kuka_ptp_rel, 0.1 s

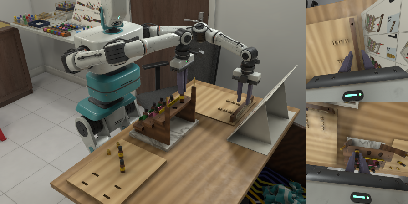R joints 110 0 -95 72 -69 91 -113, 455 55 211, 0 0 -100, 8 -100 0, 14. L joints 97 31 -116 42 111 -80 102, 619 367 72, 0 0 -100, 100 7 0, 36. Torso joints 344. Base. Camera 1242 -1005 922, -58 64 -51, 75 66 -3

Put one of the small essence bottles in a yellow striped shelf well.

R: PTP_REL {A1 -0.26, A2 0.11, A3 -0.16, A4 0.26, A5 -0.22, A6 -0.28, A7 0.08}
R: GRIP(0.0)
L: PTP_REL {A1 0.03, A2 0.03, A3 -0.01, A4 0.08, A5 -0.01, A6 0.01, A7 0.04}
